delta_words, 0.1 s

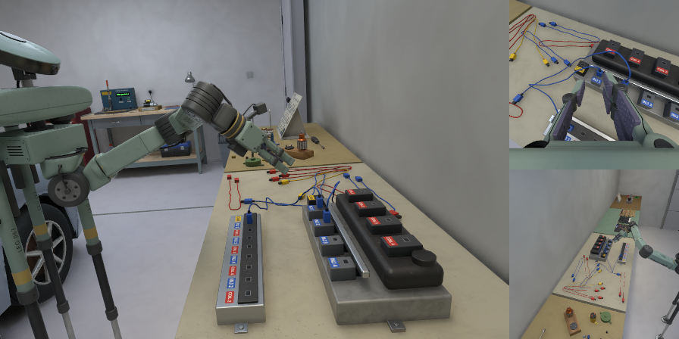R 47 224 798, 66 68 32, 44 -1 -90, 31. Base. Camera 447, -2 29 96, 100 8 0

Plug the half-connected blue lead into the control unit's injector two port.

R left 15 down 2 away 40 tipnear 3 ccw 7 tipleft 6 B500500500
